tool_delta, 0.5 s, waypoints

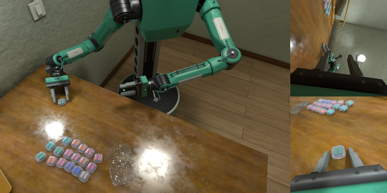R -389 821 619, 23 55 -80, -96 1 -27, 54. L -61 714 609, -96 2 -28, -2 -100 -2, 50. Camera 836, 5 78 63, 100 -7 0

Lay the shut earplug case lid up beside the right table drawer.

R516500482500500500510 L500500500500500500500
